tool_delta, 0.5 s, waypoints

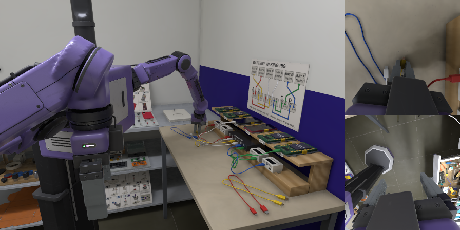R -128 241 333, 0 100 0, 21 0 -98, 94. L 155 539 1362, -5 95 31, 100 6 -2, 14. Base. Camera 556, 0 30 95, 100 1 0

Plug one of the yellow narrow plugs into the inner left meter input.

R500500500 L505503460492500508486 B500500500
